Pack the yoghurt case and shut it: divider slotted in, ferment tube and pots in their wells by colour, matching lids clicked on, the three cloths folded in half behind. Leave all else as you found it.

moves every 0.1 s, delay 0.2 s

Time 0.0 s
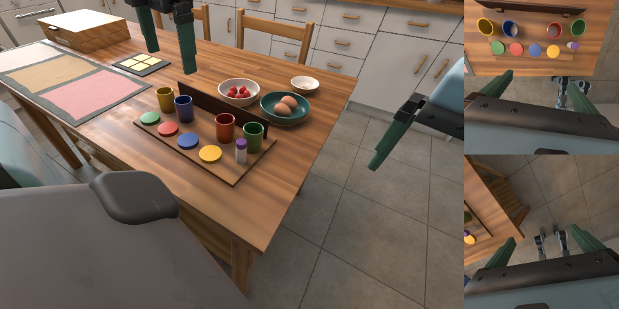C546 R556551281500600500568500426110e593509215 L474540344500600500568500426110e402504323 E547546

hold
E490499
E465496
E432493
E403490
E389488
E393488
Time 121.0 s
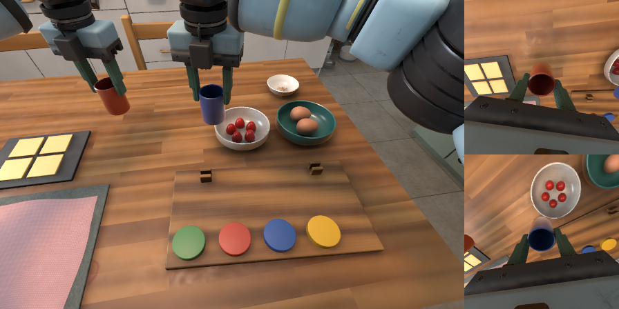C550 R492565338500600500598500481049e553521292 L437567348500600500598500481048e397526283 E500550

B500508503
B501510503
B501512504
B501514504
B500516505
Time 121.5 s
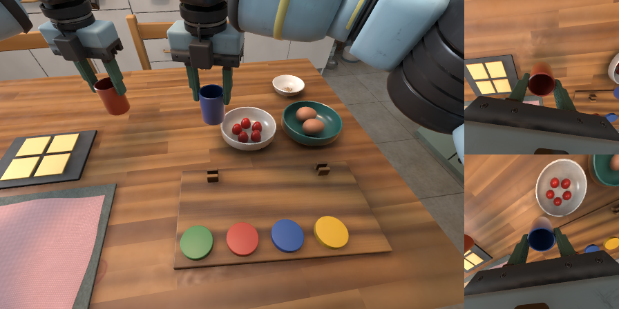C550 R492565338500600500598500481049e552521292 L437567348500600500598500481048e396526283 E500550

B500519506
B501521507
B501522507
B501524507
B501526508
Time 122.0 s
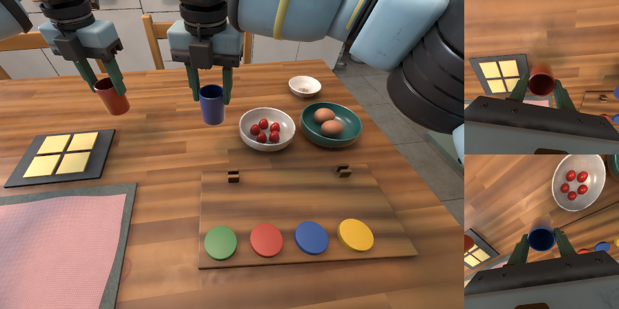C550 R492565338500600500598500481049e551521292 L437567348500600500598500481048e396526283 E500550

B501528509
B501529509
B501530509
B501532510
B501534511
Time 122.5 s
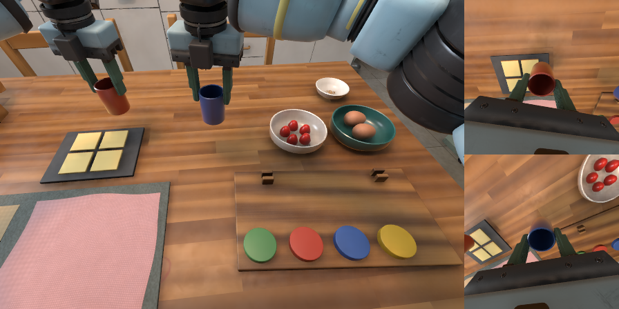C550 R492565338500600500598500481049e551521292 L437567348500600500598500481048e395526282 E500550

B502535511
B502536511
B501536511
B501537512
B501538512
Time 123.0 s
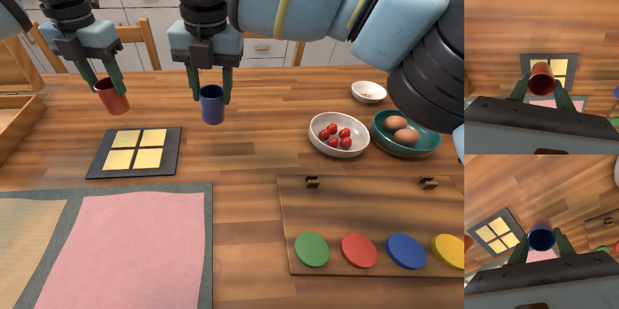C550 R492565338500600500598500481049e550521292 L437567348500600500598500481048e395526282 E500550

B501539513
B502540512
B502540512
B501540513
B501540513
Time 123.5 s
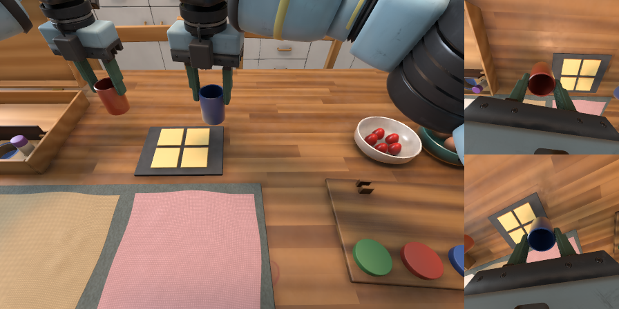C550 R492565338500600500598500481049e550521292 L437567348500600500598500481048e394526283 E500550

B501540513
B502541512
B502540512
B501539512
B501539513
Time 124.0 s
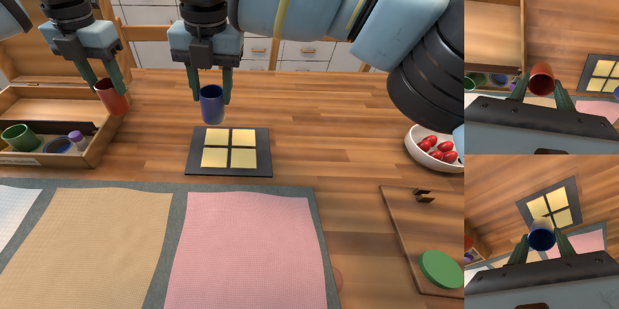C550 R492565338500600500598500481049e550521292 L437567348500600500598500481048e394526282 E500550

B501539512
B501537512
B501536512
B502535511
B502535510
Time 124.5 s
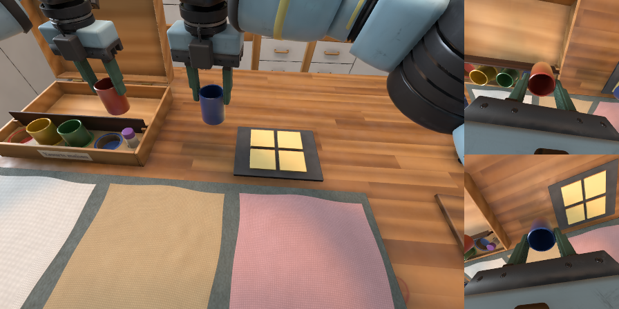C550 R492565338500600500598500481049e553521292 L437567348500600500598500481048e397526283 E500550

B501533510
B501532510
B501531510
B501529509
B501527509
